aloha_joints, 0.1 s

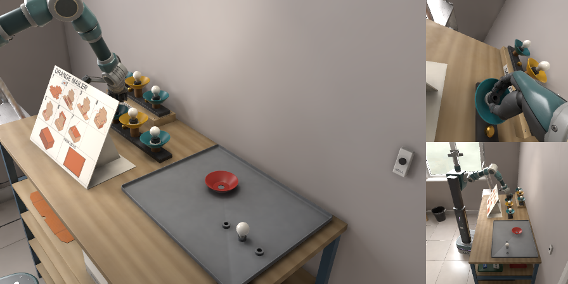R joints 24 120 -97 97 52 24 52, 180 -627 74, 0 1 -100, 97 -25 0, 24, tips 15 26 124, 24 66 125, 6 65 125, -10 43 56, -22 42 51. Torso joints 789. Base. Camera -1243 -321 787, 76 -40 -52, -45 -89 3
[0.411, 2.094, -1.690, 1.690, 0.909, 0.420, 0.903, 0.25, 0.015, 0.026, 0.124, 0.024, 0.066, 0.125, 0.006, 0.065, 0.125, -0.010, 0.043, 0.056, -0.022, 0.042, 0.051, 0.789, 0.000, 0.000, 0.000]

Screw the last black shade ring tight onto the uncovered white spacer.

[0.409, 2.097, -1.686, 1.693, 0.909, 0.418, 0.905, 0.26, 0.016, 0.026, 0.124, 0.024, 0.068, 0.125, 0.006, 0.065, 0.124, -0.010, 0.044, 0.056, -0.021, 0.041, 0.051, 0.789, 0.000, 0.000, 0.000]
